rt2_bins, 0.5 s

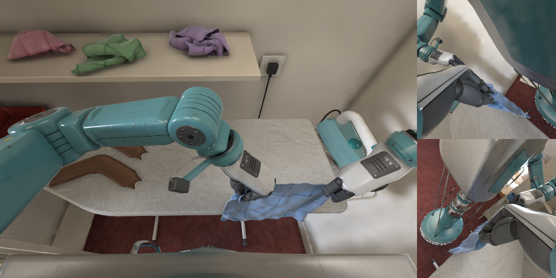R 242 -272 1064, 1 0 -100, -28 96 0, 0, tips 14 41 125, 21 48 125, 5 49 127. L 244 -79 1065, 2 0 -100, 30 96 1, 0, tips 13 -39 125, 22 -47 124, 4 -48 125. Base. Head 0 54. Camera 109 0 1457, 58 0 -81, 0 -100 0

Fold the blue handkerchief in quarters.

0 178 127 96 129 116 101 255 128 128 128 128 128 128 128 128 128 177 128 96 127 118 155 255 128 128 128 128 128 128 128 128 128 128 128 128 128 128
